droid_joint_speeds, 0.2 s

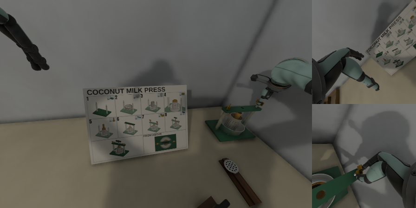R joints 113 98 -94 71 101 -92 90, 554 -637 193, 0 0 -100, 42 -91 0, 6, tips 14 24 105, 14 48 106, 5 38 53. L joints 157 77 -84 111 147 -116 107, 426 146 391, 0 0 -100, -100 0 0, 81, tips 13 10 103, 18 -89 104, 3 -90 105. Torso joints 131. Base. Camera 237 -21 453, 80 -20 -57, -20 -98 6

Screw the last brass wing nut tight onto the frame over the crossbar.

[-0.05, 0.01, -0.01, 0.04, -0.03, 0.07, 0.02, 1.00, 0.000, 0.000, 0.000, 0.000, 0.000, 0.000, 0.000, 0.000, 0.000, 0.00, 0.00, 0.00, 0.00, 0.00, 0.00, 0.00, 0.00, 0.000, 0.000, 0.000, 0.000, 0.000, 0.000, 0.000, 0.000, 0.000, 0.000, 0.000, 0.000, 0.00]
